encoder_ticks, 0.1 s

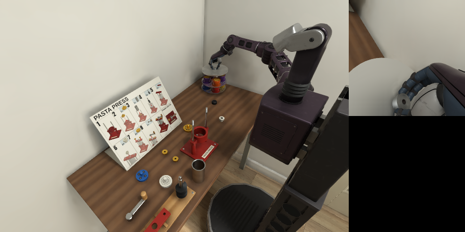R joints 100 54 -102 49 119 -60 -39, 611 -393 165, 0 0 -100, 88 47 0, 18, tips 12 23 104, 21 54 105, 5 54 105, -8 36 47, -18 35 43. Torso joints 597. Base. Camera -47 574 739, 58 -49 -65, -70 -71 -8
3185,2661,887,2607,3404,1360,1602,18,12,23,104,21,54,105,5,54,105,-8,36,47,-18,35,43,597,0,0,2048

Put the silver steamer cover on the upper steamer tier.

3186,2661,887,2607,3404,1359,1602,3,15,43,97,19,44,102,5,45,101,-8,36,47,-18,35,43,597,0,0,2048
